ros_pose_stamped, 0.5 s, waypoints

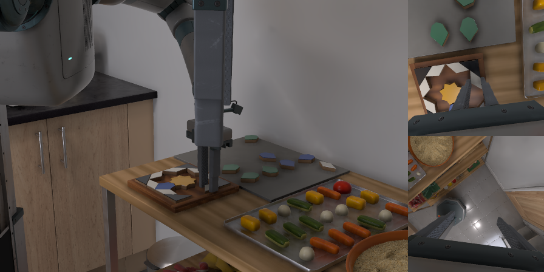R 404 -446 1332, 0 0 -100, 0 -100 0, 128. L 328 388 893, 0 0 -100, 71 -71 0, 29. Base. Camera 445 -994 1487, -9 94 -32, 100 10 1
right_pose: {position: {x: 0.4041, y: -0.4461, z: 1.3316}, orientation: {x: -1.000, y: 0.000, z: 0.001, w: 0.001}}
right_gripper: {position: 0.1280}
left_pose: {position: {x: 0.3280, y: 0.3879, z: 0.8931}, orientation: {x: -0.924, y: -0.382, z: -0.002, w: 0.001}}
left_gripper: {position: 0.0291}
base: {forward: 0.0000, left: 0.0000, turn_left: 0.000}

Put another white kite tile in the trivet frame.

right_pose: {position: {x: 0.4039, y: -0.4462, z: 1.3316}, orientation: {x: -1.000, y: 0.000, z: 0.001, w: 0.001}}
left_pose: {position: {x: 0.3280, y: 0.3883, z: 0.8923}, orientation: {x: -0.924, y: -0.382, z: 0.001, w: -0.002}}
left_gripper: {position: 0.0441}
base: {forward: -0.0001, left: 0.0000, turn_left: 0.000}
